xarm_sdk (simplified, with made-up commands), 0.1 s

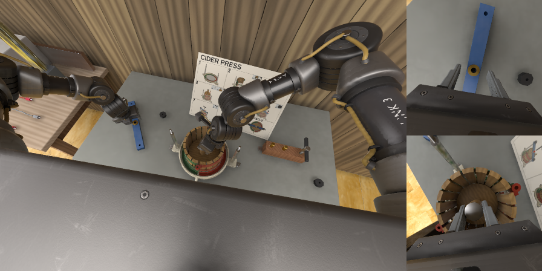R 376 53 905, 13 33 -93, 93 -37 0, 35. L 488 445 812, 28 16 -95, 49 -87 0, 60. Base. Camera 112 11 1499, 45 8 -89, 17 -99 0
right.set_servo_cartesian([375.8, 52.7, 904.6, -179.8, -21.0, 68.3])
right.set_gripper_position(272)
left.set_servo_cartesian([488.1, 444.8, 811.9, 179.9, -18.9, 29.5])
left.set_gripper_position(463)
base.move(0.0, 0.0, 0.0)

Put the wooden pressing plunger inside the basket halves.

right.set_servo_cartesian([376.0, 52.9, 904.5, -179.7, -21.0, 68.3])
right.set_gripper_position(388)
left.set_servo_cartesian([488.0, 444.9, 812.1, 179.9, -18.8, 29.5])
